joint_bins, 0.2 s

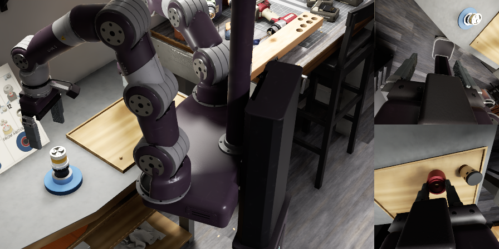R joints 32 51 35 60 -1 34 -12, 454 -439 85, -1 0 -100, -33 -94 1, 43. L joints -1 6 0 119 0 55 1, 371 182 399, 0 0 -100, 0 -100 0, 94. Torso joints 835. Base. Camera -344 1052 1309, 28 -71 -64, -93 -36 -1

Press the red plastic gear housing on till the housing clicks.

114 108 136 145 128 123 142 89 128 128 128 128 128 128 128 255 128 128 128 128
